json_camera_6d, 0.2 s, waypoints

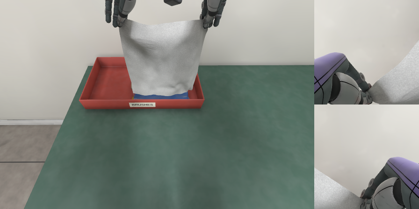R 124 -209 350, 0 36 93, 0 -93 36, 0, tips 13 46 123, 22 52 126, 2 49 125, -12 47 122. L -95 -209 350, -37 33 87, 0 93 -36, 0, tips 15 -50 123, 23 -54 127, 5 -44 124, -13 -47 121. Base. Head 0 54. Camera 550, 0 -59 -81
{"right": {"position": [0.124, -0.209, 0.350], "rotation": [-1.000, 0.004, 0.004, -0.002, -0.933, 0.360], "gripper": 0.000, "thumb": [0.013, 0.046, 0.123], "index": [0.022, 0.052, 0.126], "middle": [0.002, 0.049, 0.125], "ring": [-0.012, 0.047, 0.122]}, "left": {"position": [-0.095, -0.209, 0.350], "rotation": [0.929, 0.131, 0.346, 0.001, 0.934, -0.357], "gripper": 0.000, "thumb": [0.015, -0.050, 0.123], "index": [0.023, -0.054, 0.127], "middle": [0.005, -0.044, 0.124], "ring": [-0.013, -0.047, 0.121]}, "base": [0.000, 0.000, 0.000], "head": [0.001, 0.944]}

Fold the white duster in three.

{"right": {"position": [0.124, -0.209, 0.350], "rotation": [-1.000, 0.004, 0.005, -0.002, -0.933, 0.360], "gripper": 0.000, "thumb": [0.020, 0.081, 0.102], "index": [0.018, 0.025, 0.113], "middle": [0.005, 0.039, 0.119], "ring": [-0.012, 0.047, 0.122]}, "left": {"position": [-0.095, -0.209, 0.350], "rotation": [0.929, 0.131, 0.346, 0.001, 0.934, -0.357], "gripper": 0.000, "thumb": [0.020, -0.081, 0.102], "index": [0.019, -0.028, 0.114], "middle": [0.005, -0.036, 0.118], "ring": [-0.013, -0.048, 0.121]}, "base": [0.000, 0.000, 0.000], "head": [-0.001, 0.944]}
